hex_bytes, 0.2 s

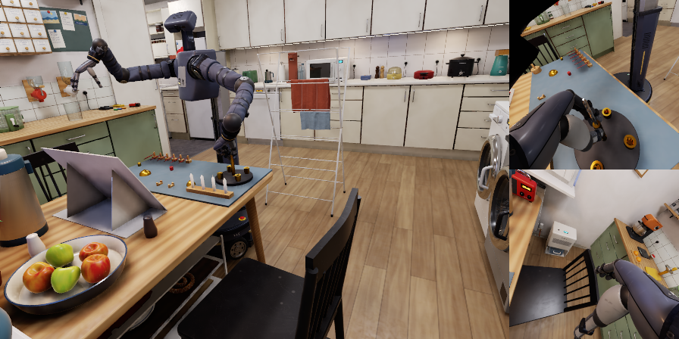R -874 84 1592, 0 100 0, -85 0 -53, 96, tips 15 -12 123, 21 106 124, 4 106 125, -13 107 122, -28 104 102. L -132 401 1243, 23 93 30, 80 0 -60, 9, tips 15 -33 124, 23 -56 125, 7 -57 125, -10 -43 56, -22 -42 51. Base. Camera 1270, -3 35 93, 100 7 0

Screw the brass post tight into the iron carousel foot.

8008008008008008000008008008008008008008008008008008008008008008008117FF8015FE7FCCFBFFF800800800800800800800800800800800800800800800800800800
